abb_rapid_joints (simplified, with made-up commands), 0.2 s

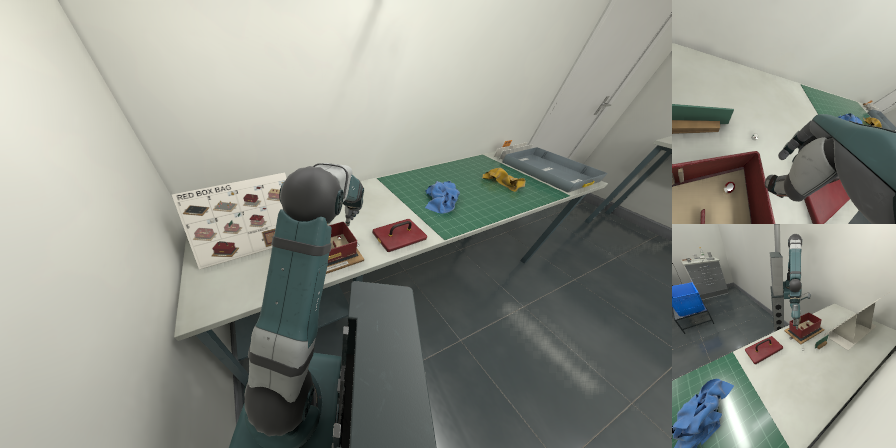R joints 99 31 95 20 10, -22 -617 127, 11 3 -99, -30 -95 -6, 16, tips 15 25 124, 15 68 126, 7 44 74. Torso joints 563. Base. Head -83 41. Camera -50 89 723, 9 -75 -66, -99 -12 0
MoveAbsJ [99.4,31.2,94.9,19.9,9.9], v10, fine, tool0;
g_MoveTo 16.3;
Set_thumb [15.4,24.9,124.0];
Set_index [14.9,68.5,125.8];
Set_middle [6.6,44.0,73.6];
Set_torso [563.3];
Set_base [0.0,0.0,0.0];
Set_head [-82.9,41.2];

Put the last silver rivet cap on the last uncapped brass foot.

MoveAbsJ [99.3,35.3,89.3,18.6,18.6], v200, fine, tool0;
Set_thumb [15.4,25.1,124.0];
Set_index [14.8,68.1,125.8];
Set_middle [6.6,44.1,73.6];
